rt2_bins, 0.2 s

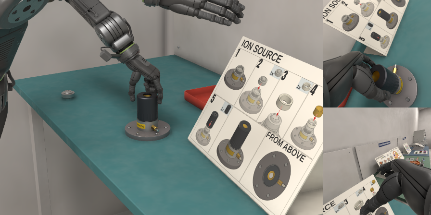R 514 -285 388, 80 17 -58, 36 -90 24, 81, tips 13 -10 103, 18 89 104, 3 90 105, -11 90 102, -24 88 86. L 498 63 95, -1 2 -100, -82 58 2, 41, tips 13 -3 104, 13 -76 105, 5 -37 61, -8 -34 53, -18 -33 48. Base. Camera 47 -1139 575, 35 86 -37, 92 -38 0

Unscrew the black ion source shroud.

0 128 128 128 128 128 128 0 128 128 128 128 128 128 128 128 128 128 128 128 128 128 128 129 128 128 128 128 62 126 128 128 128 128 128 128 128 128 128 128 128 129 128 128 129 128 128 128
